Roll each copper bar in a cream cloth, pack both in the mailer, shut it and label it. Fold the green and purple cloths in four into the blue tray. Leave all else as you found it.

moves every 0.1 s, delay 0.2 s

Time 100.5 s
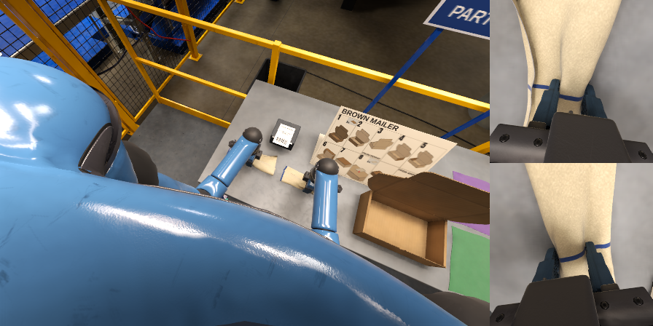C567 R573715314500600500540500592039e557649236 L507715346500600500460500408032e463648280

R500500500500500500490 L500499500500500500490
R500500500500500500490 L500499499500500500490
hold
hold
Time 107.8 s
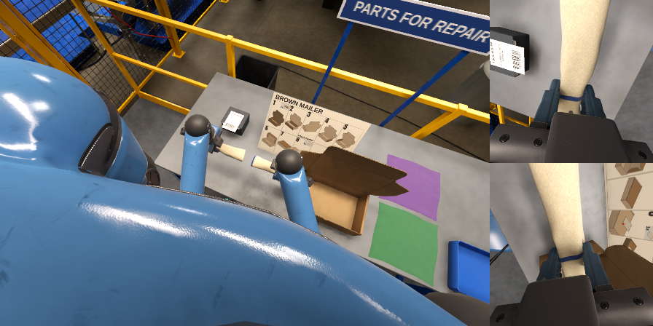C567 R537678318510597524540474588033e549649234 L471678348511596524461526412032e452649260

B500443500
B500445500
B500449500
B500453500
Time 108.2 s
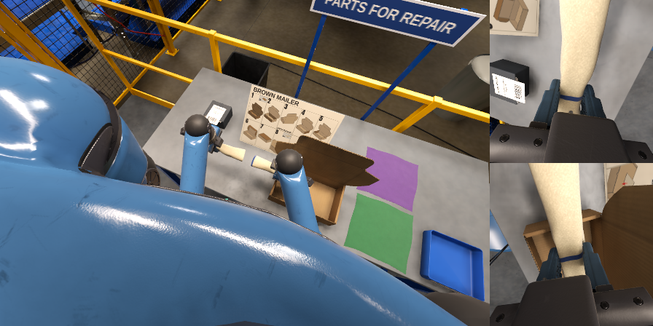C567 R537678318510597524540474588033e549649234 L471678348511597524461526412032e452649260

B501458500
B501463500
B500468500
B500473500
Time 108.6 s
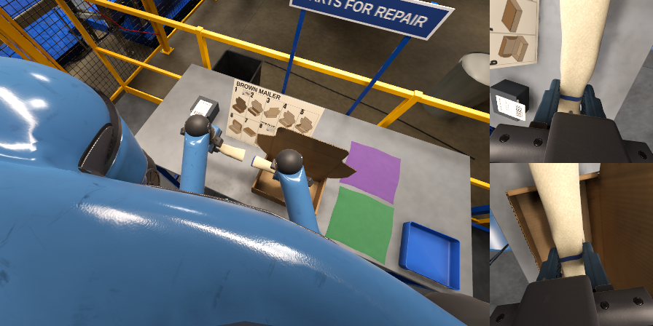C567 R537678318510597524540474588033e550649233 L470678348511596524461526412032e452649260

B500479500
B500485500
B500492500
hold
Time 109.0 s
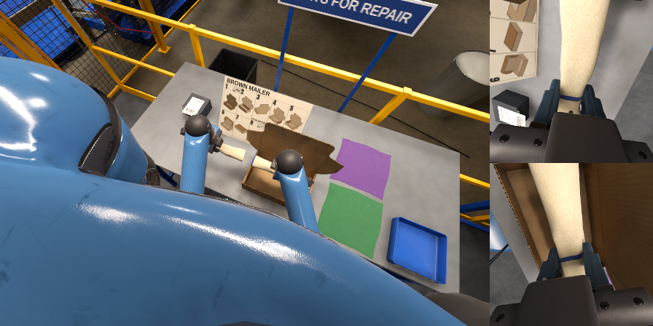C567 R536678318510597524540474588033e551649233 L470678348511596524461526412032e453649260

hold
hold
hold
hold
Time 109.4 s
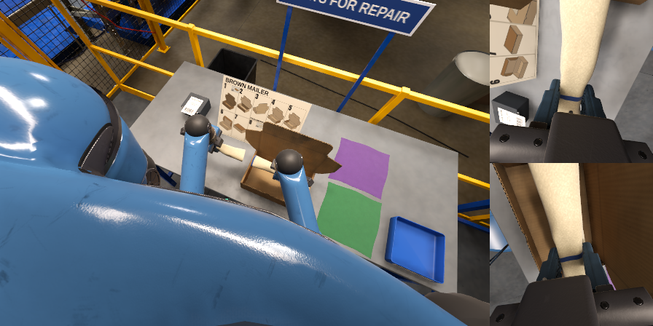C567 R537678318510597524540474588033e552649232 L471678347511597524461526412032e455649259

hold
hold
hold
hold
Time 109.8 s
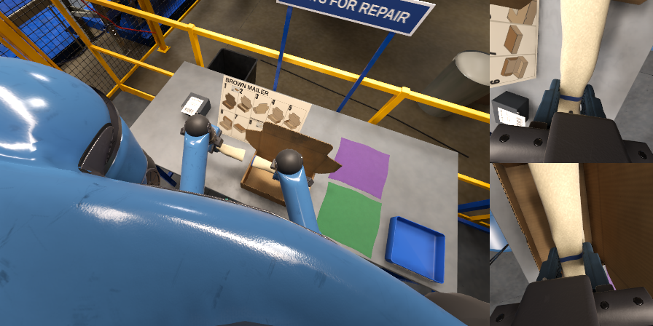C567 R537678318510597524540474588033e552649232 L471678348511596524461526412032e455649259

hold
hold
hold
hold
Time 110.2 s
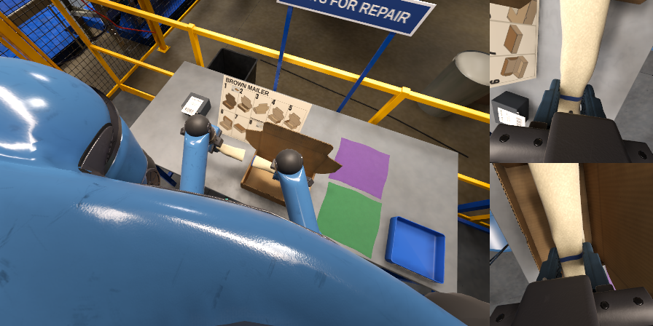C567 R537678318510597524540474588033e552649232 L471678348511597524461526412032e455649259

hold
hold
hold
R499508498
R499518497
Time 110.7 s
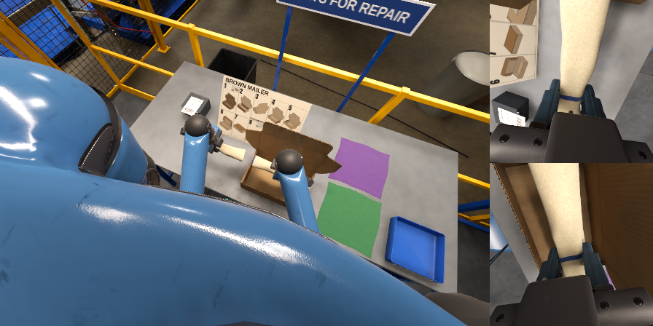C567 R537678318510597524540474588033e552649232 L471678348511596524461526412032e455649259

R499529496
R499536496
R499536497500499500500
R499532498
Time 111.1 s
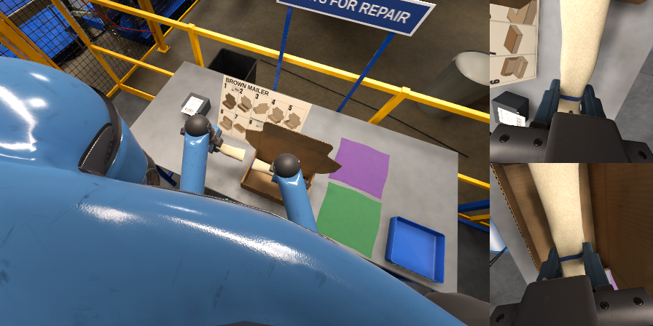C567 R536686317511597524540474588033e553649229 L471678348511597524461526412032e455649259

R499528499
R500524500
R501521501
R501518502
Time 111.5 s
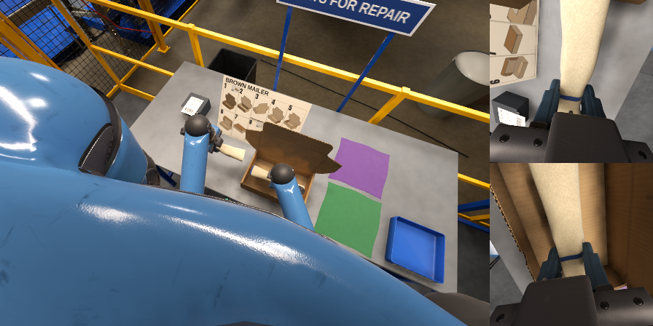C567 R536702317511597524539474588033e554649227 L471678348511596524461526412032e455649259

R502515505
R504513508
R505512510
R505511512
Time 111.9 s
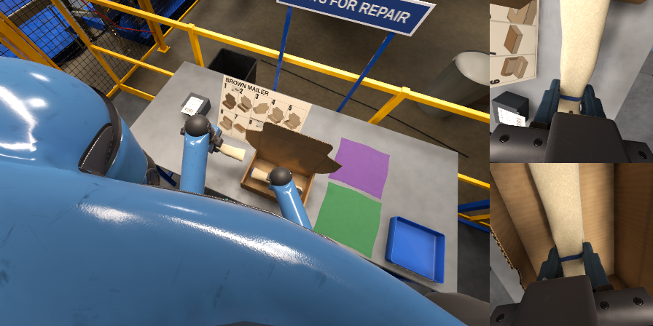C567 R537711318510597524539474588033e553649228 L471678348511596524461526412032e455649259

R505510512
R505510510
R505509510499500500500
R505508510
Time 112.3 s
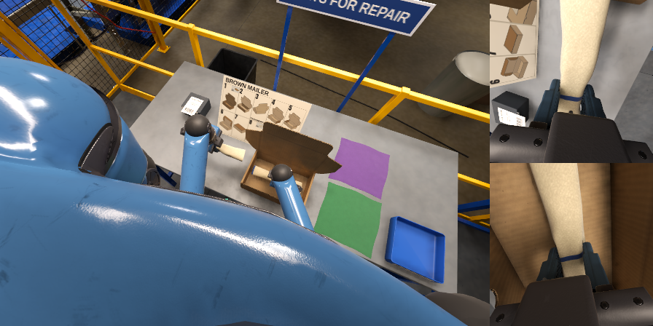C567 R539717323510597524539474588033e552649233 L471678348511596524461526412032e455649259

R504506510
R504506508
R504504508499500501500
R503503506
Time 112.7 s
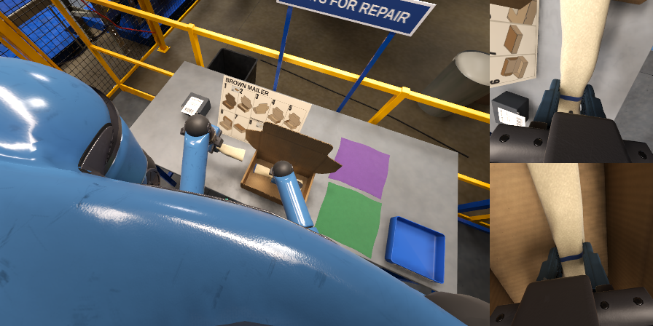C567 R541721328510597522539475589033e552648238 L471678348511596524461526412032e455649259

R502502505
R502502504500500500500
R502500503
R501499501
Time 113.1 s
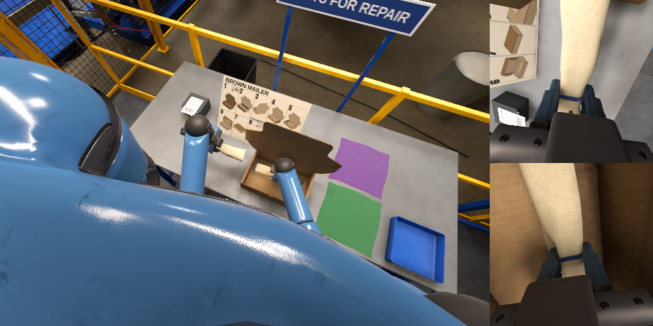C567 R543724331509597521539477589033e551647242 L471678348511597524461526412032e455649259

hold
hold
R500498500499500500500
R500500500499500500514
R500500499500500500513
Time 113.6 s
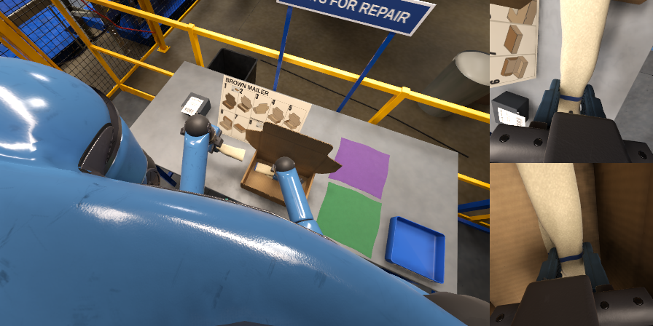C567 R543724332509597521539477589033e551647243 L471678348511597524461526412032e455649259

R499499497
hold
hold
hold
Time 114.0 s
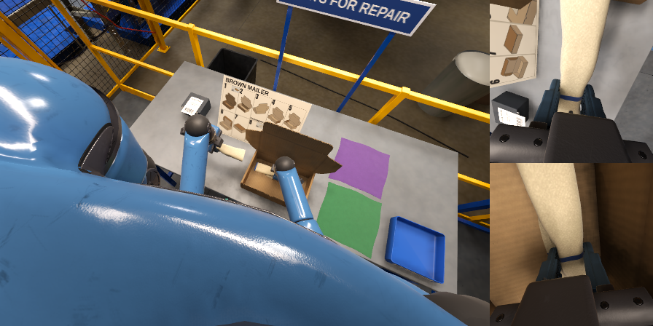C567 R543724332509597521539478589040e551647244 L471678348511596524461526412032e455649259

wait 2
R500498499 L500496499
R500492499e500491501 L500489499e500491500
R500483500e500482502 L500481500e500482500
R500477500e500478501 L500476500e500478501
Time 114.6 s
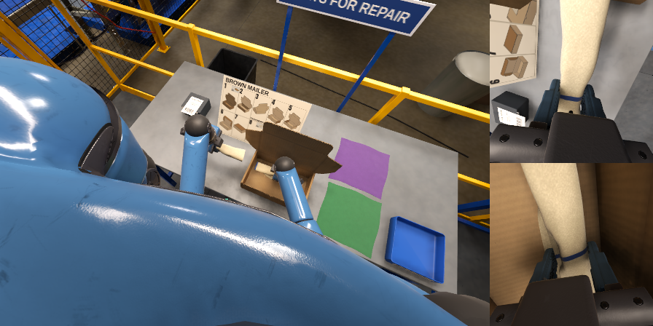C567 R543724332509597520539478589046e551647243 L471677347511597524461526412032e455649259

R500477500e500479500 L500477499e500479501
R500481500e500479501 L500480500e500480499
R500489500e500486502 L500488500e500486499
hold
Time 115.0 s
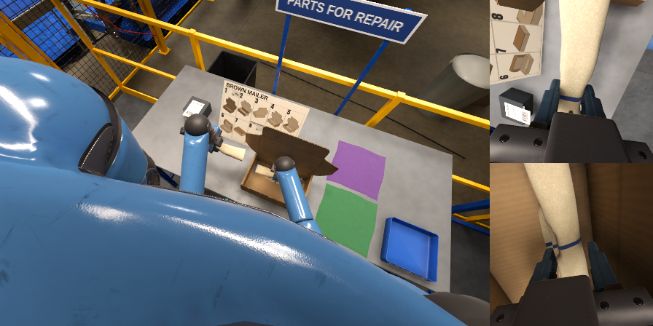C567 R543723332509597520539478589046e551647243 L471677348511597524461526412032e455649259

hold
hold
hold
hold
